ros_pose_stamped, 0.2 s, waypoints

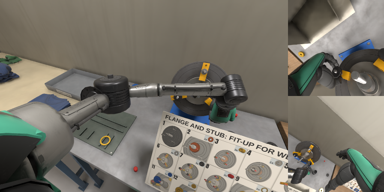R 473 -150 594, 0 0 -100, 100 0 0, 96, tips 15 -12 123, 21 106 124, 4 106 125, -13 107 122, -28 104 102. L 554 -68 179, 89 1 -46, 45 22 87, 33, tips 16 -22 124, 23 -69 124, 6 -71 125, -10 -40 64, -21 -39 58. Base. Head 26 39. Camera 89 38 567, 68 33 -65, 43 -90 -1
right_pose: {position: {x: 0.4735, y: -0.1503, z: 0.5940}, orientation: {x: -0.707, y: -0.707, z: 0.001, w: 0.000}}
right_gripper: {position: 0.0960}
right_thumb: {thumb_x: 0.0149, thumb_y: -0.0120, thumb_z: 0.1231}
right_index: {index_x: 0.0211, index_y: 0.1056, index_z: 0.1242}
right_middle: {middle_x: 0.0039, middle_y: 0.1063, middle_z: 0.1253}
right_ring: {ring_x: -0.0125, ring_y: 0.1067, ring_z: 0.1216}
right_little: {little_x: -0.0281, little_y: 0.1044, little_z: 0.1022}
left_pose: {position: {x: 0.5542, y: -0.0683, z: 0.1786}, orientation: {x: 0.530, y: 0.670, z: 0.328, w: 0.403}}
left_gripper: {position: 0.0331}
left_thumb: {thumb_x: 0.0162, thumb_y: -0.0223, thumb_z: 0.1239}
left_index: {index_x: 0.0233, index_y: -0.0693, index_z: 0.1244}
left_middle: {middle_x: 0.0063, middle_y: -0.0714, middle_z: 0.1247}
left_ring: {ring_x: -0.0100, ring_y: -0.0401, ring_z: 0.0640}
left_little: {little_x: -0.0210, little_y: -0.0389, little_z: 0.0584}
base: {forward: 0.0000, left: 0.0000, turn_left: 0.000}
head: {pan: 0.447, tilt: 0.684}

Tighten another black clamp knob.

right_pose: {position: {x: 0.4735, y: -0.1512, z: 0.5939}, orientation: {x: -0.707, y: -0.707, z: 0.000, w: 0.000}}
left_pose: {position: {x: 0.5536, y: -0.0695, z: 0.1787}, orientation: {x: 0.665, y: 0.537, z: 0.408, w: 0.319}}
left_gripper: {position: 0.0172}
left_thumb: {thumb_x: 0.0163, thumb_y: -0.0448, thumb_z: 0.1177}
left_index: {index_x: 0.0225, index_y: -0.0612, index_z: 0.1223}
left_middle: {middle_x: 0.0063, middle_y: -0.0617, middle_z: 0.1216}
left_ring: {ring_x: -0.0100, ring_y: -0.0401, ring_z: 0.0612}
left_little: {little_x: -0.0203, little_y: -0.0390, little_z: 0.0563}
